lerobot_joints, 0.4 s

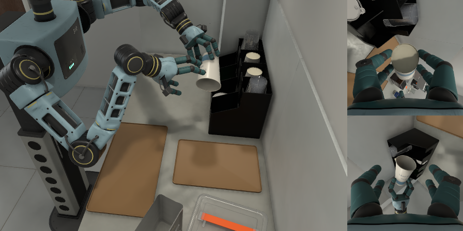R joints 37 16 -14 125 -140 95 27, 532 -88 333, 67 50 -55, -64 1 -77, 96, tips 19 -56 131, 19 56 131, -19 55 132, -19 -56 131. L joints 94 49 -86 109 -114 46 37, 595 69 311, 66 -49 -57, 48 -31 82, 47, tips 18 31 131, 19 -32 131, -19 -33 131, -19 33 131. Torso joints 805. Base. Camera 591 -845 855, -10 74 -67, 99 13 0
{"right_j1.pos": 37.3, "right_j2.pos": 15.8, "right_j3.pos": -14.4, "right_j4.pos": 124.8, "right_j5.pos": -139.9, "right_j6.pos": 94.6, "right_j7.pos": 27.5, "right_grip.pos": 86, "right_thumb_x.pos": 18.7, "right_thumb_y.pos": -55.9, "right_thumb_z.pos": 131.2, "right_index_x.pos": 18.6, "right_index_y.pos": 55.9, "right_index_z.pos": 131.1, "right_middle_x.pos": -18.6, "right_middle_y.pos": 55.4, "right_middle_z.pos": 131.6, "right_ring_x.pos": -18.6, "right_ring_y.pos": -56.0, "right_ring_z.pos": 131.3, "left_j1.pos": 93.6, "left_j2.pos": 49.0, "left_j3.pos": -86.4, "left_j4.pos": 109.2, "left_j5.pos": -113.8, "left_j6.pos": 45.7, "left_j7.pos": 36.6, "left_grip.pos": 42, "left_thumb_x.pos": 18.4, "left_thumb_y.pos": 31.1, "left_thumb_z.pos": 130.6, "left_index_x.pos": 18.6, "left_index_y.pos": -32.0, "left_index_z.pos": 130.8, "left_middle_x.pos": -18.6, "left_middle_y.pos": -32.9, "left_middle_z.pos": 130.6, "left_ring_x.pos": -18.6, "left_ring_y.pos": 33.0, "left_ring_z.pos": 130.8, "t1.pos": 804.8, "forward.pos": 0.0, "left.pos": 0.0, "turn_left.pos": 0.0}

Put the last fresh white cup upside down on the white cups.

{"right_j1.pos": 28.3, "right_j2.pos": 27.0, "right_j3.pos": -1.5, "right_j4.pos": 140.5, "right_j5.pos": -125.3, "right_j6.pos": 99.2, "right_j7.pos": 31.4, "right_grip.pos": 86, "right_thumb_x.pos": 18.7, "right_thumb_y.pos": -56.0, "right_thumb_z.pos": 131.2, "right_index_x.pos": 18.6, "right_index_y.pos": 56.2, "right_index_z.pos": 131.1, "right_middle_x.pos": -18.6, "right_middle_y.pos": 55.6, "right_middle_z.pos": 131.6, "right_ring_x.pos": -18.6, "right_ring_y.pos": -56.4, "right_ring_z.pos": 131.2, "left_j1.pos": 107.7, "left_j2.pos": 45.1, "left_j3.pos": -93.5, "left_j4.pos": 104.7, "left_j5.pos": -113.0, "left_j6.pos": 64.1, "left_j7.pos": -3.4, "left_grip.pos": 29, "left_thumb_x.pos": 18.4, "left_thumb_y.pos": 29.3, "left_thumb_z.pos": 130.5, "left_index_x.pos": 18.6, "left_index_y.pos": -28.9, "left_index_z.pos": 130.4, "left_middle_x.pos": -18.6, "left_middle_y.pos": -28.1, "left_middle_z.pos": 130.0, "left_ring_x.pos": -18.6, "left_ring_y.pos": 28.7, "left_ring_z.pos": 130.2, "t1.pos": 804.7, "forward.pos": 0.0, "left.pos": 0.1, "turn_left.pos": 0.0}
